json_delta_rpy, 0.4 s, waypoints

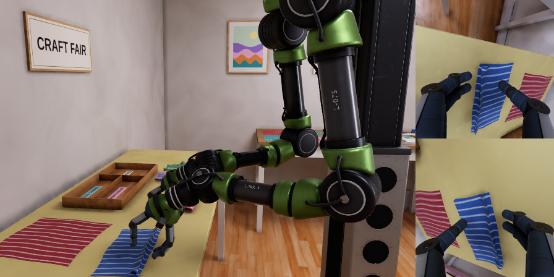R 462 -121 877, 41 -2 -91, -90 14 -41, 61, tips 0 -40 146, 12 38 147, -12 39 147. L 459 100 882, 42 0 -91, 91 3 42, 46, tips 0 32 145, 12 -31 147, -12 -31 147. Base. Camera 247 924 1326, 6 -98 -18, -100 -6 1

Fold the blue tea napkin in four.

{"right": {"position": {"x": 22.9, "y": 22.0, "z": -2.5}, "rotation": {"roll": 5.9, "pitch": 10.4, "yaw": -23.8}, "thumb": {"thumb_x": 0.0, "thumb_y": 0.3, "thumb_z": 0.0}, "index": {"index_x": 0.0, "index_y": 0.4, "index_z": 0.0}, "middle": {"middle_x": 0.0, "middle_y": 0.2, "middle_z": 0.0}}, "left": {"position": {"x": 19.8, "y": 63.7, "z": 10.2}, "rotation": {"roll": -1.9, "pitch": 6.9, "yaw": 5.8}, "grip": 0.37, "index": {"index_x": 0.0, "index_y": 0.0, "index_z": 0.1}, "middle": {"middle_x": 0.0, "middle_y": -0.5, "middle_z": -0.6}}, "base": {"forward": 0.0, "left": -0.1, "turn_left": 0.0}}
